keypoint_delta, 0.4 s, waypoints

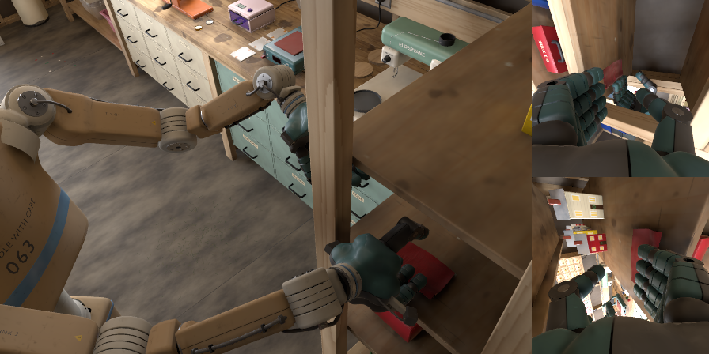R 180 762 497, 69 46 56, -36 89 -28, 57, tips 0 -43 181, 43 40 183, 14 40 183, -14 40 183, -43 40 183. L 101 722 674, 57 41 -71, 26 -91 -31, 57, tips 0 43 181, 43 -40 183, 14 -40 183, -14 -40 183, -43 -40 183. Camera 2055, -8 73 68, 99 11 0

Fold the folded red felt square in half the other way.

R446484456499504500502496503t500500500i500499500m500501500r500499500l500499500 L499499500498505501501497498t500499500i500499500m500499500r500499500l500499500
